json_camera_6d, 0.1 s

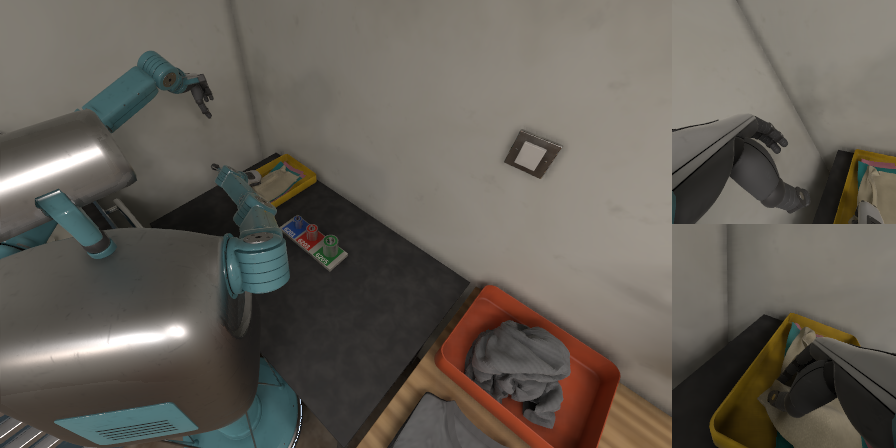R -354 -153 1287, -28 35 89, 75 -51 43, 3, tips 17 34 124, 16 61 125, 6 43 70. L -401 -373 981, 20 47 86, 20 84 -51, 67, tips 15 -6 124, 22 -88 125, 4 -88 125. Base. Camera 903, 1 -65 -76
{"right": {"position": [-0.354, -0.153, 1.287], "rotation": [-0.605, -0.787, 0.122, 0.746, -0.506, 0.433], "gripper": 0.003, "thumb": [0.017, 0.034, 0.124], "index": [0.016, 0.061, 0.125], "middle": [0.006, 0.043, 0.070]}, "left": {"position": [-0.401, -0.373, 0.981], "rotation": [0.961, -0.268, -0.072, 0.196, 0.839, -0.507], "gripper": 0.067, "thumb": [0.015, -0.006, 0.124], "index": [0.022, -0.088, 0.125], "middle": [0.004, -0.088, 0.125]}, "base": [0.000, 0.000, 0.000]}

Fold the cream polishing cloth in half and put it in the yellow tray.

{"right": {"position": [-0.353, -0.151, 1.289], "rotation": [-0.605, -0.786, 0.126, 0.747, -0.505, 0.433], "gripper": 0.000, "thumb": [0.016, 0.041, 0.122], "index": [0.017, 0.053, 0.123], "middle": [0.006, 0.043, 0.067]}, "left": {"position": [-0.401, -0.374, 0.982], "rotation": [0.961, -0.268, -0.072, 0.196, 0.839, -0.507], "gripper": 0.067, "thumb": [0.015, -0.006, 0.124], "index": [0.022, -0.087, 0.125], "middle": [0.004, -0.087, 0.125]}, "base": [0.000, 0.000, 0.000]}
